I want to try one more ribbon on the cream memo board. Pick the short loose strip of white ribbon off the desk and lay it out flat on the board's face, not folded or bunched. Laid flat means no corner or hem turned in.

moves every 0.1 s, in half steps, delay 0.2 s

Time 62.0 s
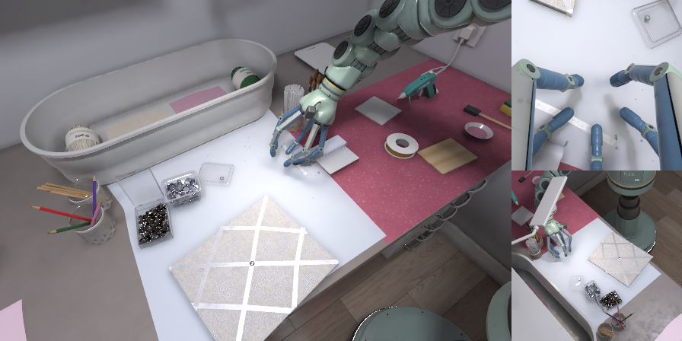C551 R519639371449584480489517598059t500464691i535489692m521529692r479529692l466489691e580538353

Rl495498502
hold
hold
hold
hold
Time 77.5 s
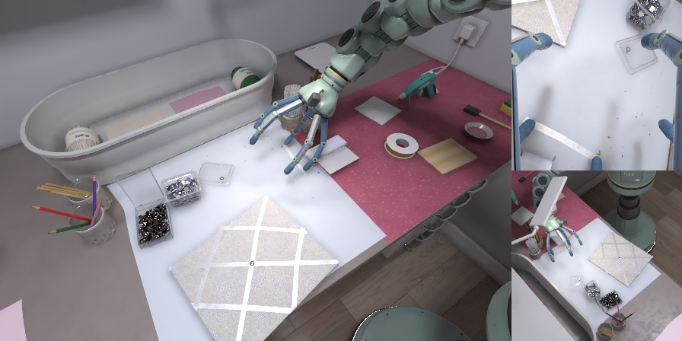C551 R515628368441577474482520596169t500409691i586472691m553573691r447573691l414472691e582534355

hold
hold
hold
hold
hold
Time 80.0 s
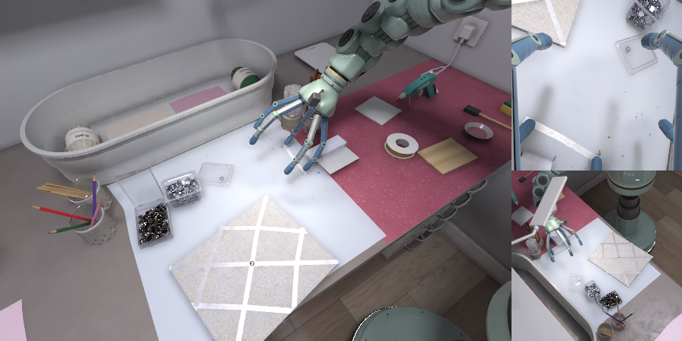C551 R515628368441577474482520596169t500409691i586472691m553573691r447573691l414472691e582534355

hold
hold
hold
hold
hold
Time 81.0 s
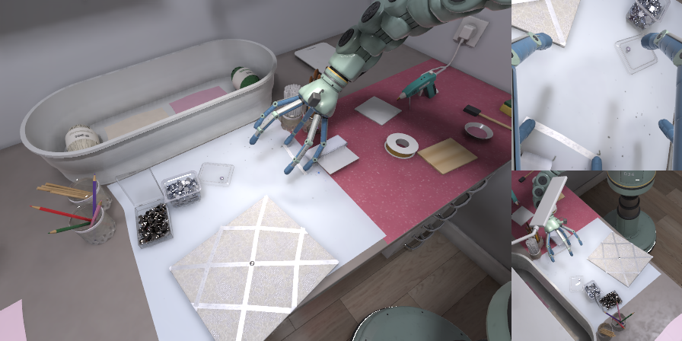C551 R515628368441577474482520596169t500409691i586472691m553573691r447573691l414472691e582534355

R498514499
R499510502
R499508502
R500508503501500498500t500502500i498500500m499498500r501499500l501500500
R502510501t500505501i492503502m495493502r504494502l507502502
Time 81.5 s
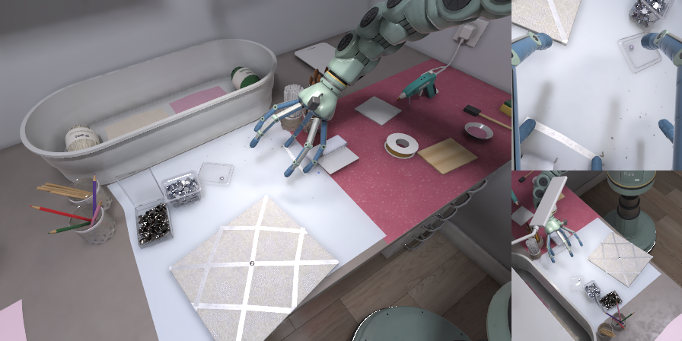C551 R515631368442577474483520596168t500409691i586472691m553573691r447572691l415472691e582537354

R502510501t500511502i483505503m490486503r509487503l515505503
R502510501500500500500t500521502i470510503m482475503r518475503l529509503
R499508502t500521502i472509502m483476502r518475502l529509502
R500504503502500501500t500524499i468510498m480473498r520472498l532510498
R502502504t500489498i519494497m511516497r488516497l481494497
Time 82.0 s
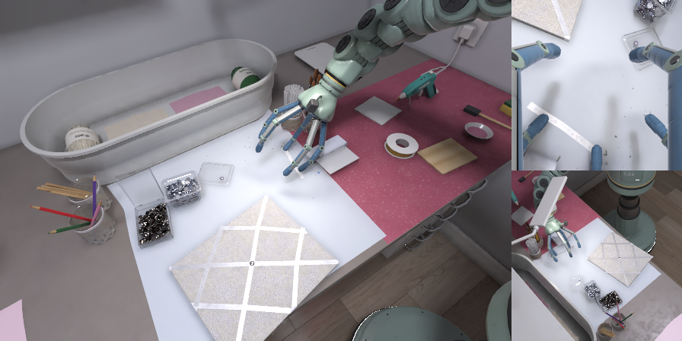C551 R516633368443578474483520597114t500431694i557482695m536549695r465548695l443481695e581538354

R500502503501500498500
R503502503t500499499i511496498m506509498r493510498l490497498
R504504501501500498500t500508499i497501498m498497498r502498498l502501498
R503506503501500498500t500501499i500500499m500500499r499502499l498499498
R502504501501500498500l492497500
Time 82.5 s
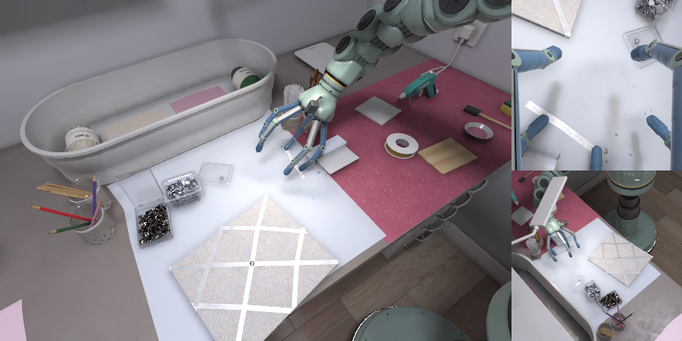C551 R516634368444579475483519597120t500433692i563479692m539554692r461554692l437480692e581538354

Ri506498500l493498500
Rr496505500l493498500
Rr496506500l492497500
Rt500504500i497501500m498497500r498503500l495499500
hold
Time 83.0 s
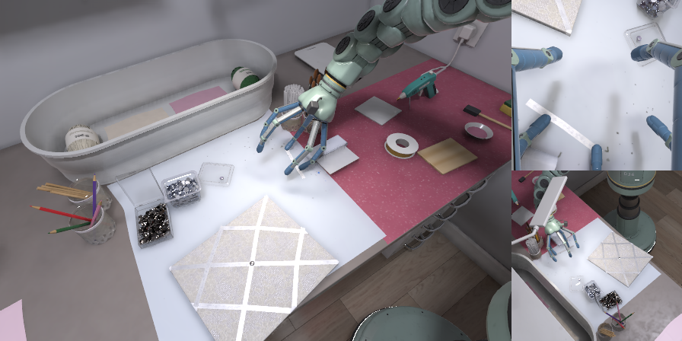C551 R517634369445580475483518597132t500426691i570477691m543560691r459556692l435479692e581538354

hold
Rl495498499
hold
Rr498503499
Rl494498499
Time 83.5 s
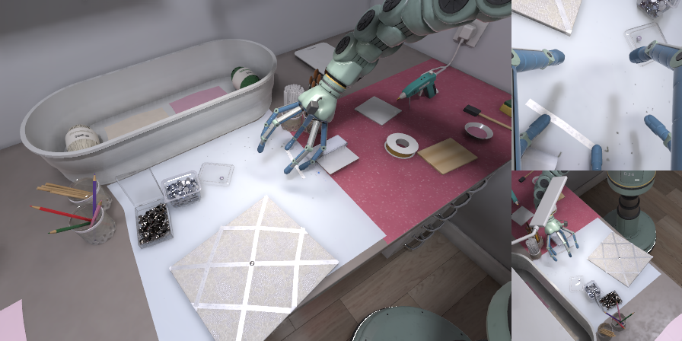C551 R517634369445580475483518597127t500430691i567478691m541557691r459556692l434479691e581537354

hold
Rl494498500
Rr497504500
Rl494498500
hold
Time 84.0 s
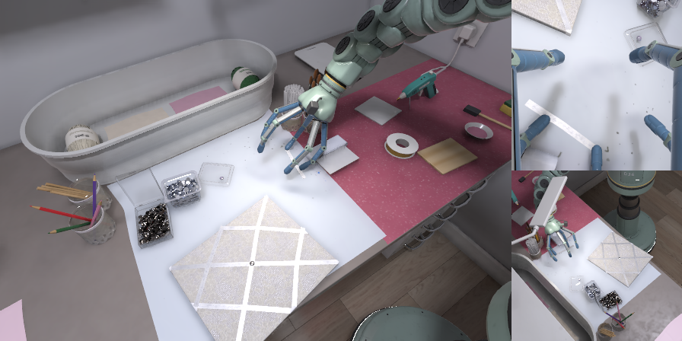C551 R517634369445580475483518597128t500430691i567478691m541557691r459557691l434479691e581538354

Rl493498500
hold
hold
hold
hold
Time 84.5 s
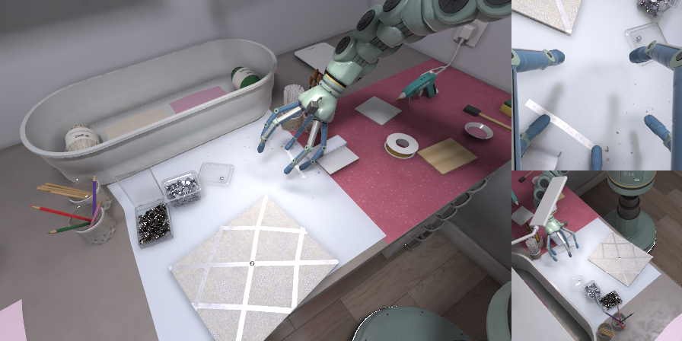C551 R517634369445580475483518597128t500430691i567478691m541557691r459557691l434479692e581537354

R501506498500500500500l492498499
Rr498503500
hold
hold
hold
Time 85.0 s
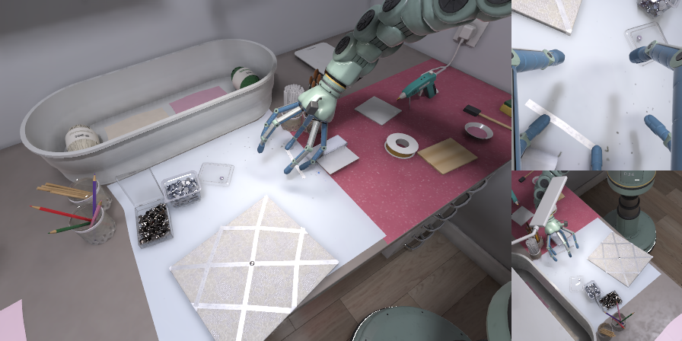C551 R517634369445580476483518597128t500430691i567478691m541557691r459557691l434479691e581537354

Rl491497500
hold
Rr498503501
hold
hold
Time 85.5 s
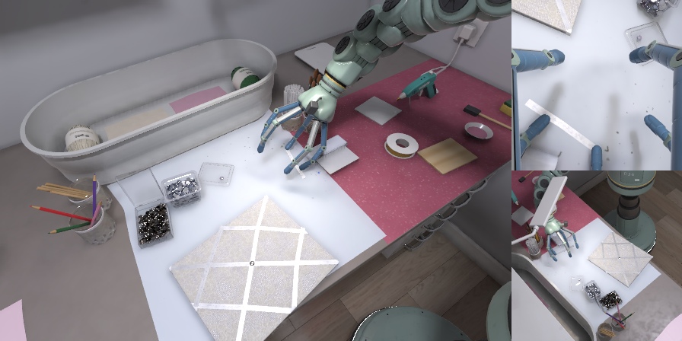C551 R517634369445580476484518597128t500430691i567478691m541557691r459557691l434479692e581537354

Rl491497499
hold
Rr498503499
R501506498l491497499
hold
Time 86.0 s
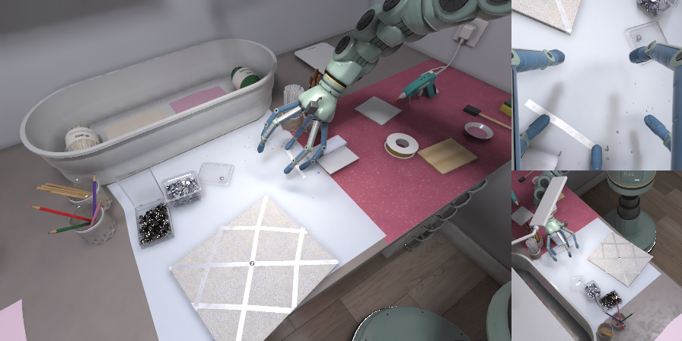C551 R517634369445580476484518597128t500430691i567478691m541557691r459557692l434478692e581537354

Rr498503500
Rl490497499
hold
hold
hold
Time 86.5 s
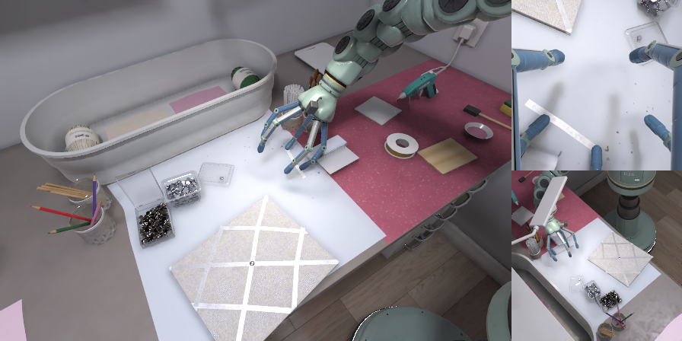C551 R517634369445580476484518597128t500430691i567478691m541557691r459557692l434478692e581537354

hold
hold
hold
hold
hold
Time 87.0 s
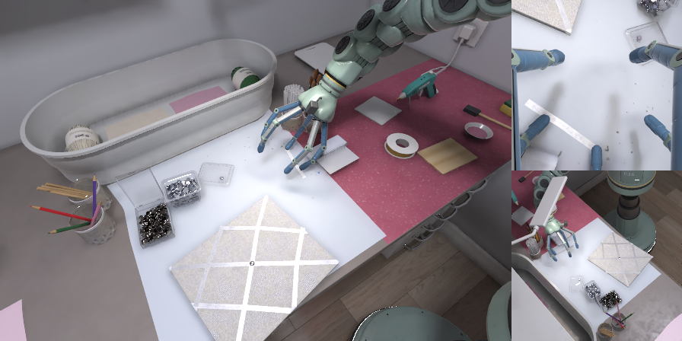C551 R517634369445580476484518597128t500430691i567478691m541557691r459557692l434478692e581537354

hold
Rr498503499l489497498
hold
Rl489497499
Rr498503500
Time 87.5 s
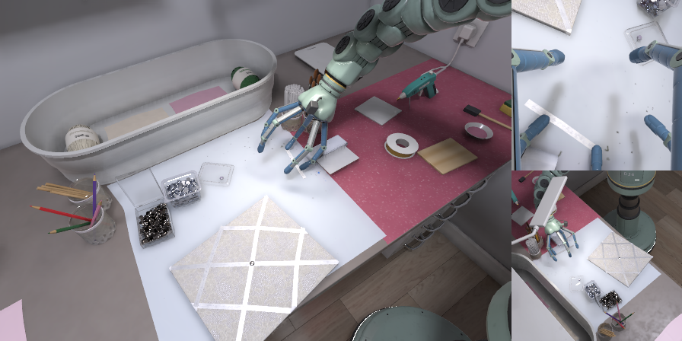C551 R517634369445580476484518597128t500430691i567478691m541557691r459557691l433478691e581537354

hold
hold
hold
hold
hold
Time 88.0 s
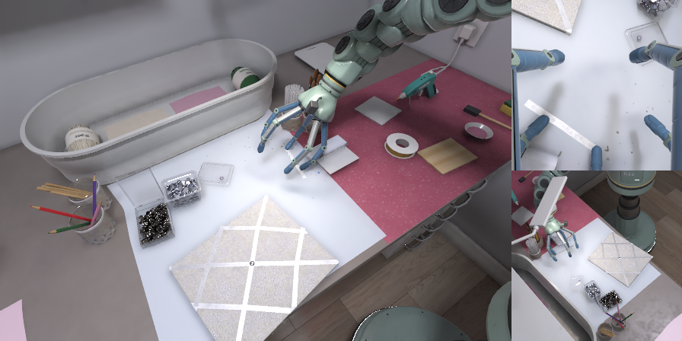C551 R517634369445580476483518597128t500430691i567478691m541557691r458557691l433478691e581537354

hold
Rl490497500
hold
Rr499502501
hold
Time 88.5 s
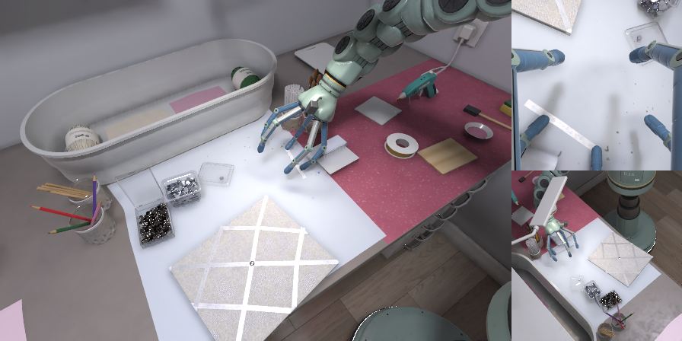C551 R517634369445580476484518597128t500430691i567478691m541557691r458558691l433478691e581537354

hold
hold
Rr499501500
hold
hold
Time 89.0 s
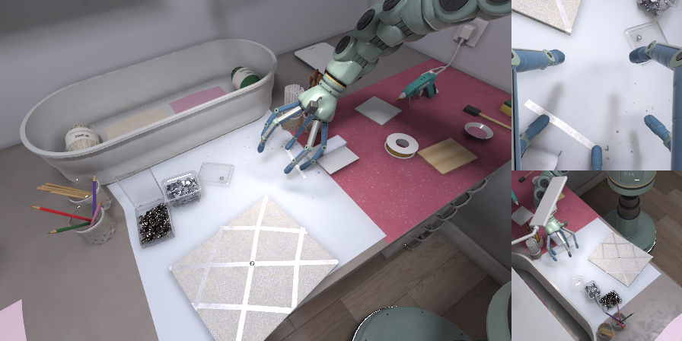C551 R517634369445580476484518597128t500430691i567478691m541557691r458557692l433478692e581537354

Rl490497499
hold
hold
Rr499501499
hold
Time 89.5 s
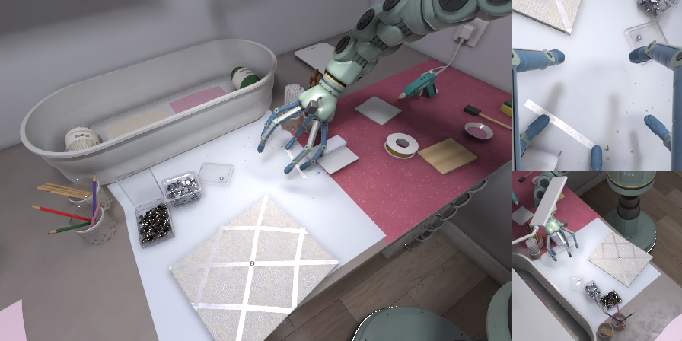C551 R517634369445580476484518597128t500430691i567478691m541557691r458557692l433478692e581537354

hold
hold
Rr500500501
hold
hold
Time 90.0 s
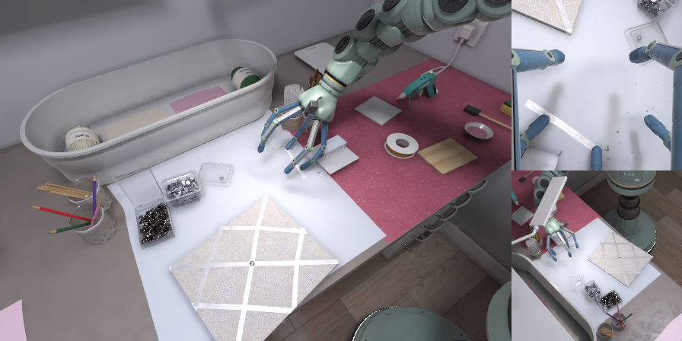C551 R517634369445580475484518597128t500430691i567478691m541557691r458558691l433478692e581537354

hold
Rl490497498
hold
Rr500500499
Rl491497499
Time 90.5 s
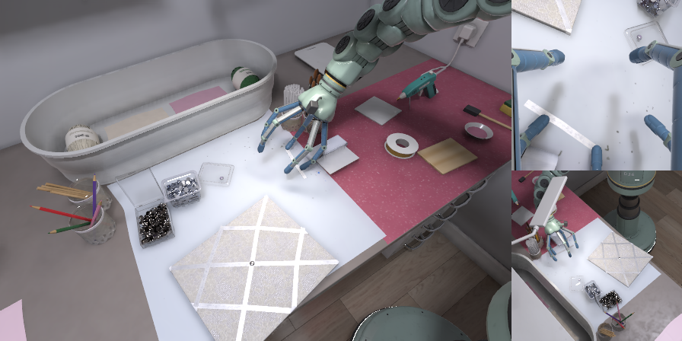C551 R517634369445580476484518597128t500430691i567478691m541557691r459557692l432478691e581537354

hold
hold
Rr500500501l491497500
hold
Rl492497500
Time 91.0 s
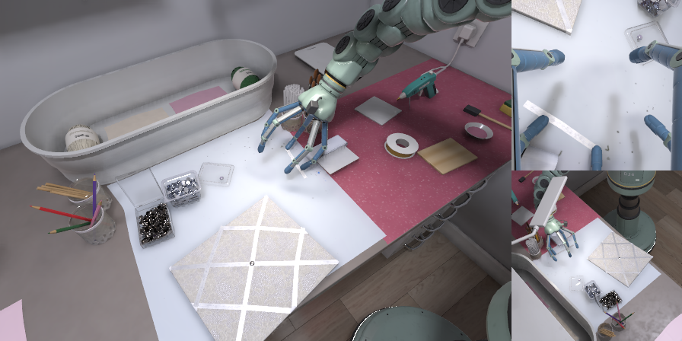C551 R517634369445580475484518597128t500430691i567478691m541557691r459557691l433478691e581537354

hold
hold
Rl492497500
hold
hold
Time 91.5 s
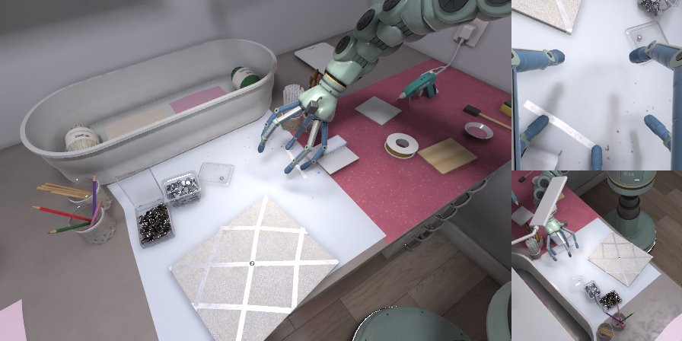C551 R517634369445580476484518597128t500430691i567478691m541557691r459557692l433478691e581537354

hold
hold
Rl492498500
hold
Rl493498500
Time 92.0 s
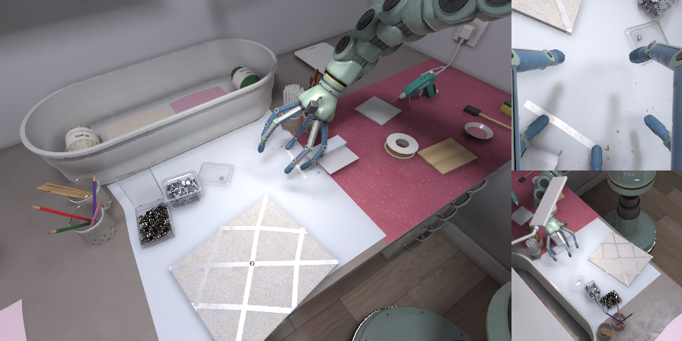C551 R517634369445580476484518597128t500430691i567478691m541557691r459557692l433478691e581537354

Rr500500499
hold
hold
hold
hold
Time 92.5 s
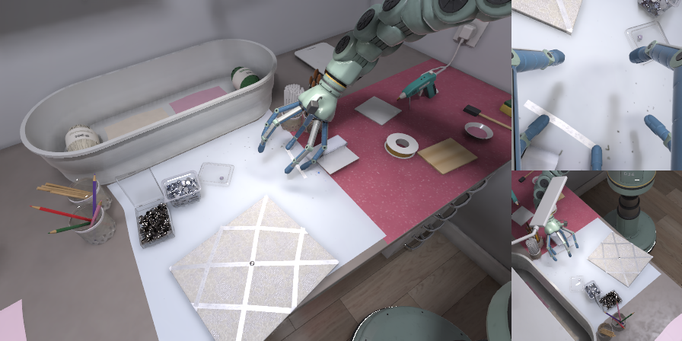C551 R517634369445580475484519597128t500430691i567478691m541557691r459557691l433478691e581537354

Rr500500501
hold
hold
hold
hold
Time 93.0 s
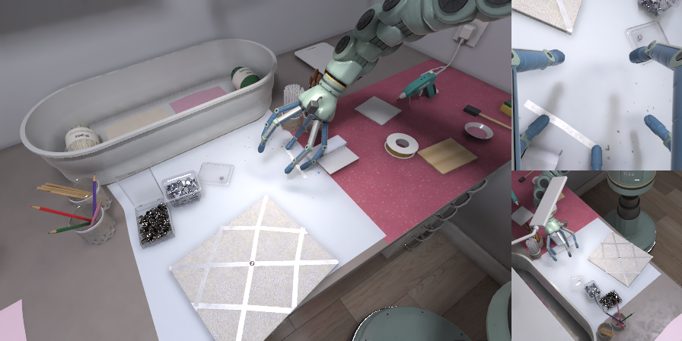C551 R517634369445580475484518597128t500430691i567478691m541557691r459557692l433478691e581537354

hold
hold
hold
hold
hold
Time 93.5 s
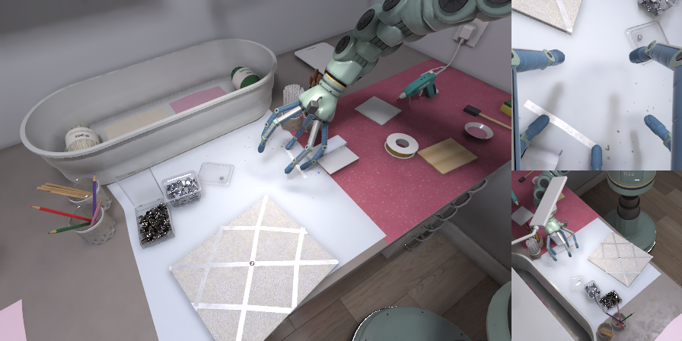C551 R517634369445580476484518597128t500430691i567478691m541557691r459557692l433478691e581537354

hold
hold
Rr499501499
hold
hold
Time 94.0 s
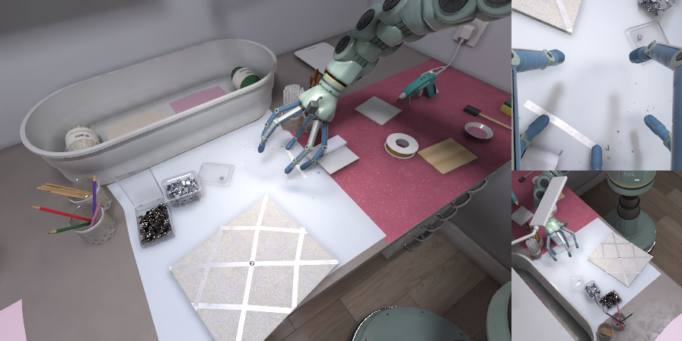C551 R517634369445580476484518597128t500430691i567478691m541557691r459557692l433478691e581537354

hold
Rr500499501
hold
hold
hold
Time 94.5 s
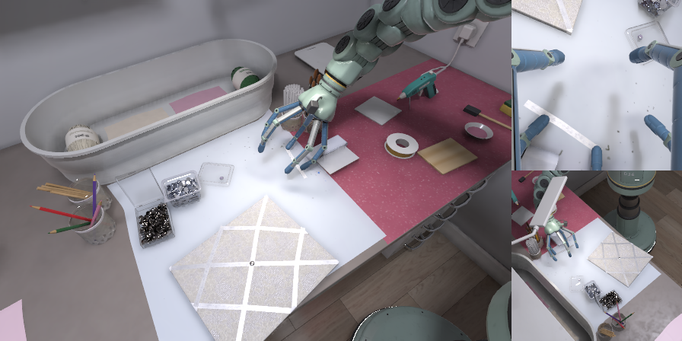C551 R517634369446580475484518597128t500430691i567478691m541557691r459557691l433478691e581537354

hold
hold
hold
hold
Rl493498500
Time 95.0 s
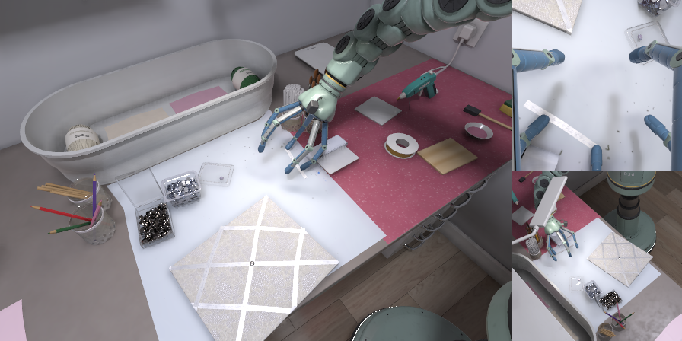C551 R517634369445580476484518597128t500430691i567478691m541557691r459557692l433478691e581537354

hold
hold
hold
hold
hold
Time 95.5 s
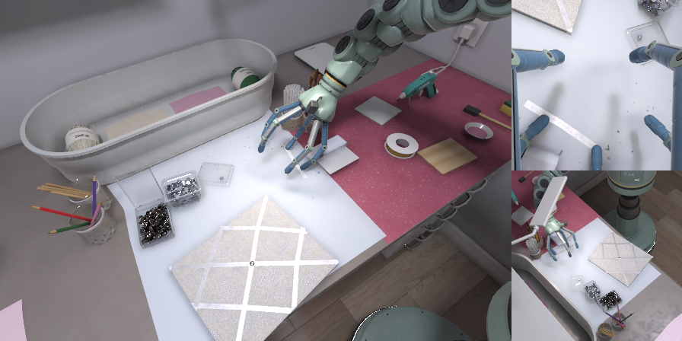C551 R517634369445580476484518597128t500430691i567478691m541557691r459557692l433478691e581537354

hold
hold
hold
hold
Rr500500499
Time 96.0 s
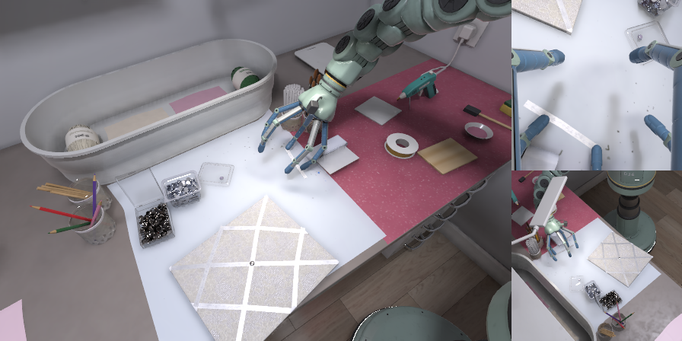C551 R517634369445580476484518597128t500430691i567478691m541557691r459557692l433478692e581537354

hold
hold
Rr500501500
Rr500500501
hold
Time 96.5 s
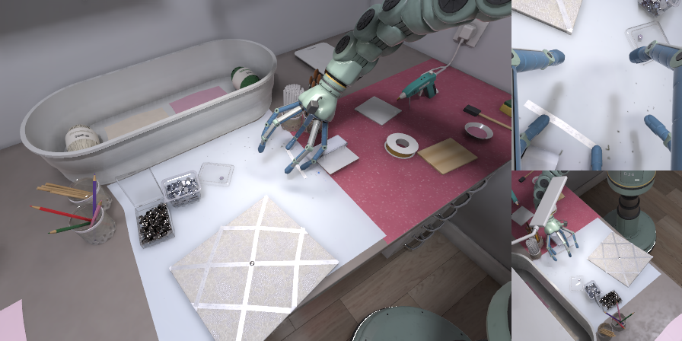C551 R517634369446580475484519597128t500430691i567478691m541557691r459557691l433478692e581537354

hold
R498494499
R497484497t500497500i502499500m502502500r498503500l490497499
R494478492499504504500t500491500i508498500m505507500r495507500l486496499
R492480485496506507500t500486500i513496500m508511500r492511500l491497500
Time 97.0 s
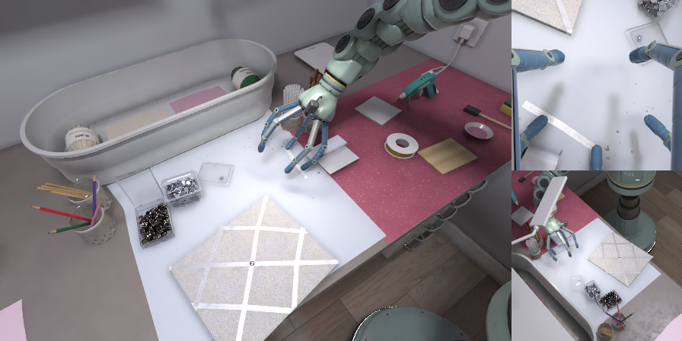C551 R517632369445580476483518597129t500429691i568478691m542557691r459557692l427476691e581535354

R493486484495506506500t500487500i516495500m510513500r490513500l491497500
R493490489496506505500t500488500
R495500493t500493500
R498506499t500497500
R498510499
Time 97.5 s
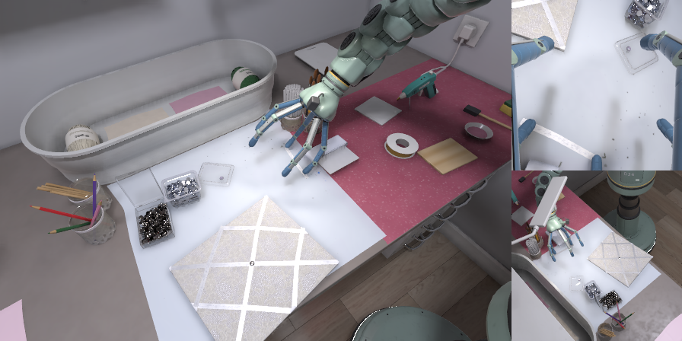C551 R515629366440577477488520597167t500409691i586472691m553572691r447572692l414472691e582531354

R498510499
R497510500
R499510502t500501500l500500501
R498510499
Rt500503500i498501500m499498500r500500499l502501500
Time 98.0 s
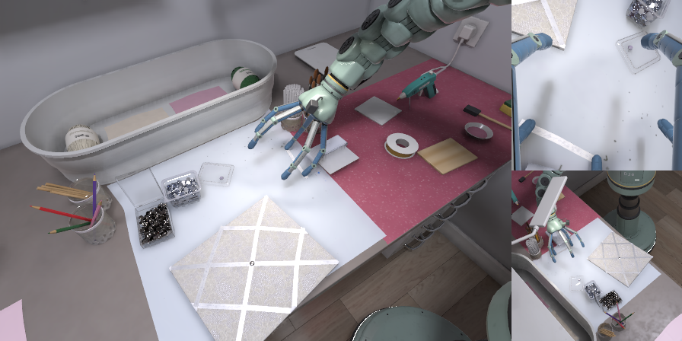C551 R514631366441577477488520597166t500410691i586472691m553572691r448571692l415472691e581533353

R500512500502500501500t500505501i494502501m496494501r503496501l507502501
R501512498502500501500t500512502i484505503m490486503r509487503l517505503
R501510498t500521502i471509503m482475503r517476503l529509503
R500510497t500520501i472509502m483477502r517476502l528509502
R502504501499500502500t500518500i476508499m485480499r515480499l524508499
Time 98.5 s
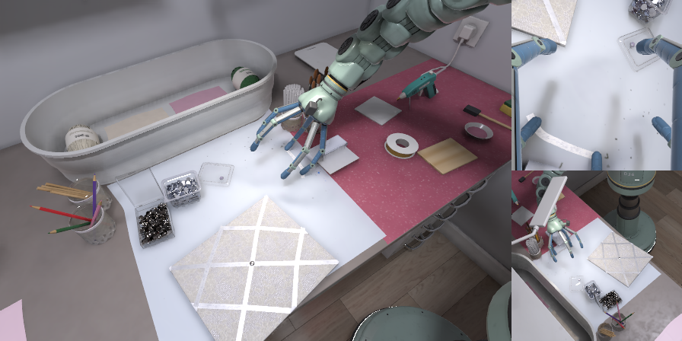C551 R515632366442578477488519597134t500424693i569478694m542558694r458558694l432478694e581533353

R503502500500500500500t500486498i520494497m513518497r487517497l479493497
R503504500
R503504500501500498500
Rr493509498l489496498
Rt500502499i499500499m499499499r496506498l492498498
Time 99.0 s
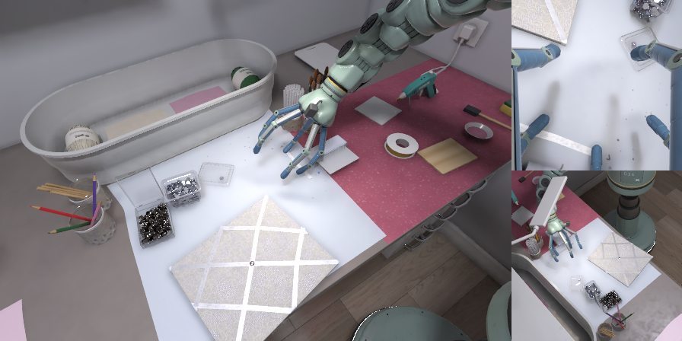C551 R515633366442578478488519597144t500419692i576475692m547565692r456560693l431477693e581534353

Rt500501500i499500500m499499500r495507498l490497498
Rr495508498l489497498
Rl489496498
Rr494508499l488496499
Rr494508499l488496499
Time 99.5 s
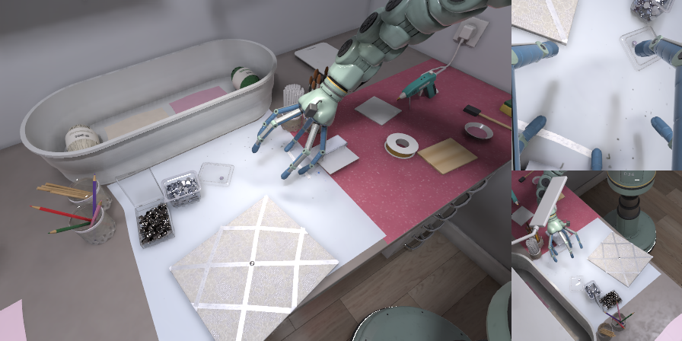C551 R515633366442578478488519598146t500419692i576475692m547565692r455562691l428477691e581533353

Rr494509499l487496499
Rl487496498
Rr494508499l486496498
Rl486495498
Rr494509499
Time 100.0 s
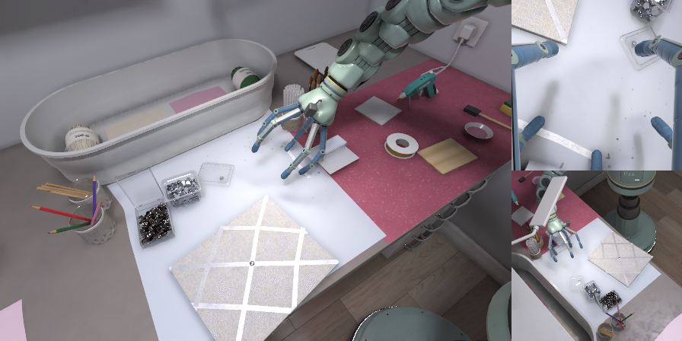C551 R515633366442579478488518598147t500419692i576475692m547565692r454564692l427476692e581533353

Rr494509498l485495497
Rl485495497
Rl485495497
Rl484495497
hold
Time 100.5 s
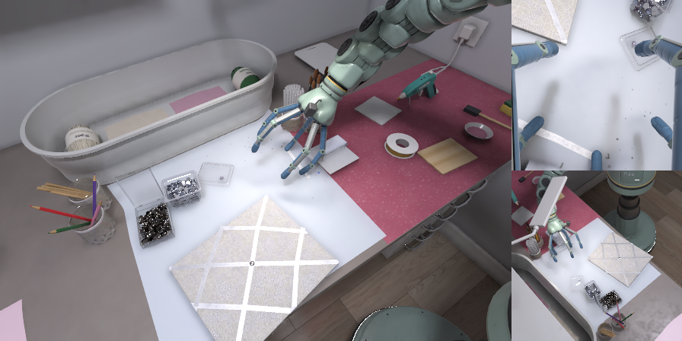C551 R515632366442579478488518598148t500419692i576475692m547565692r453565692l426476692e580533353

Rr494508498l484495496
Rl483495496
hold
hold
R503510500499500502500
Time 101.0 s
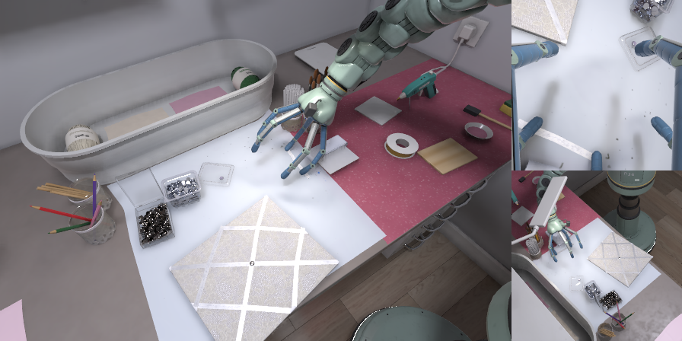C551 R515632366442579478488519598148t500419692i576475692m547565692r452565691l424475691e580533353

Rl484495497
hold
hold
hold
hold
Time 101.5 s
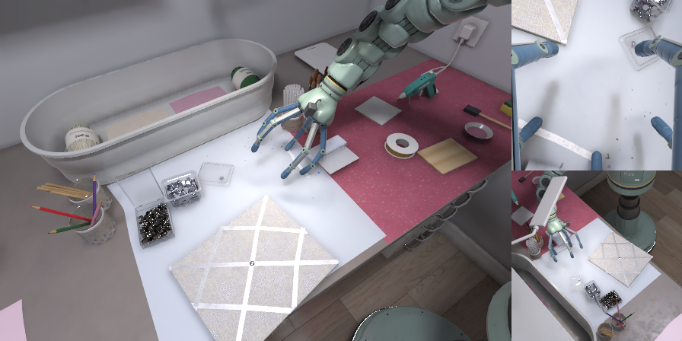C551 R515632366442579478488519598148t500419692i576475692m547565692r452565691l424475691e580533353

Rr495507499
hold
hold
Rl484495497
hold
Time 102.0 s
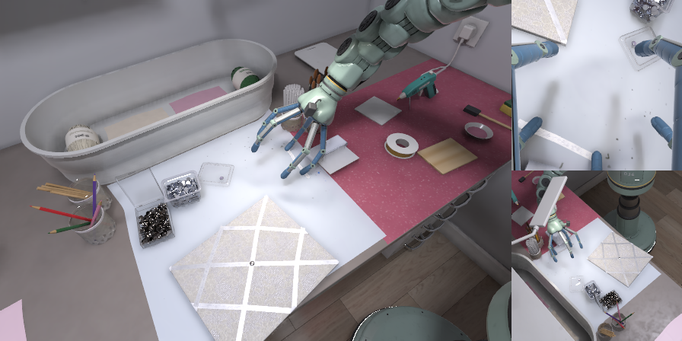C551 R515632366442579478488519598148t500419692i576475692m547565692r452565691l424475691e580533353

hold
hold
hold
Rr495506499
hold
